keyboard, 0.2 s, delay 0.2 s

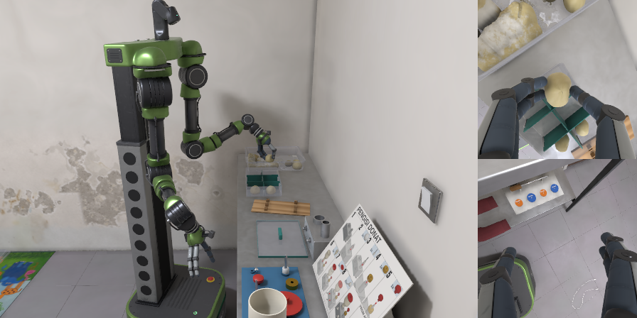R -143 869 1157, 25 91 -34, -37 -24 -90, 126, tips 0 -75 146, 12 74 147, -12 74 147. L 163 734 1969, 32 94 10, 75 -19 -63, 35, tips 0 28 146, 12 -24 147, -12 -25 147. Base. Camera 1672, 0 36 93, 100 1 0

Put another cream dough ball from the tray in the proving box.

L> a22 f4 s30 k1 e1 j7 x3
